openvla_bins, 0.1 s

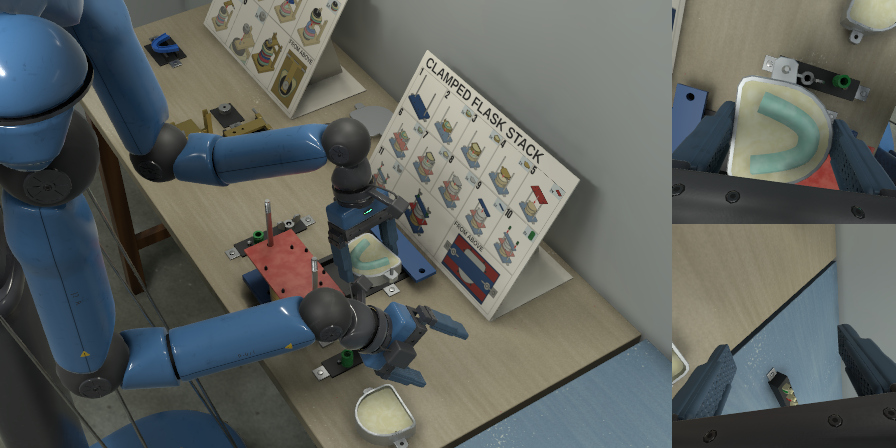R 153 198 1504, 75 32 57, 58 -74 -34, 94. L 53 60 1626, 17 83 54, -79 44 -43, 83. Base. Camera 2174, -1 -70 -71

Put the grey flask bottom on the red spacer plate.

128 128 128 128 128 128 255 128 128 128 128 128 128 199 128 129 128
